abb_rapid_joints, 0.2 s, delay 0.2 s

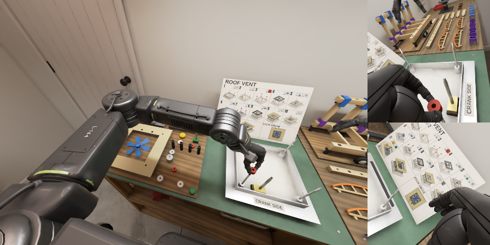R joints 130 79 -123 90 108 -61 -19, 518 -436 226, 0 0 -100, 90 44 0, 81, tips 13 -10 103, 18 89 104, 3 90 105, -11 90 102, -24 88 86. L joints 89 17 -89 113 74 -52 56, 372 -144 166, -28 -21 -94, -61 80 0, 6, tips 13 -26 104, 13 -52 105, 5 -38 53, -9 -35 48, -18 -34 44. Torso joints 725. Base. Camera 134 19 541, 71 19 -68, 26 -97 0
T_ROB_R: MoveAbsJ [130.2,78.9,-122.8,90.0,108.4,-61.2,-18.8], vmax, fine, tool0;
T_ROB_R: g_MoveTo 80.6;
T_ROB_R: Set_thumb [12.6,-10.4,103.3];
T_ROB_R: Set_index [17.7,89.0,104.3];
T_ROB_R: Set_middle [3.3,89.7,105.3];
T_ROB_R: Set_ring [-10.5,90.0,102.2];
T_ROB_R: Set_little [-23.7,87.9,85.7];
T_ROB_L: MoveAbsJ [89.5,17.0,-88.9,113.2,74.3,-52.0,55.7], vmax, fine, tool0;
T_ROB_L: g_MoveTo 6.4;
T_ROB_L: Set_thumb [13.2,-25.9,104.4];
T_ROB_L: Set_index [13.1,-52.2,105.5];
T_ROB_L: Set_middle [5.5,-37.6,53.3];
T_ROB_L: Set_ring [-8.7,-34.6,48.0];
T_ROB_L: Set_little [-17.9,-34.0,43.6];
Set_torso [725.0];
Set_base [0.0,0.0,0.0];

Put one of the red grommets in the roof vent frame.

T_ROB_R: Set_thumb [12.5,-10.3,103.3];
T_ROB_R: Set_index [17.8,89.0,104.3];
T_ROB_R: Set_ring [-10.6,89.9,102.2];
T_ROB_R: Set_little [-23.7,87.8,85.8];
T_ROB_L: MoveAbsJ [88.8,16.9,-89.5,113.2,73.3,-51.6,55.9], vmax, fine, tool0;
T_ROB_L: g_MoveTo 0.0;
T_ROB_L: Set_thumb [14.0,-36.8,101.0];
T_ROB_L: Set_index [15.2,-40.9,101.1];
T_ROB_L: Set_middle [5.5,-37.6,53.2];
T_ROB_L: Set_ring [-8.4,-34.3,48.3];
T_ROB_L: Set_little [-17.5,-34.0,43.7];
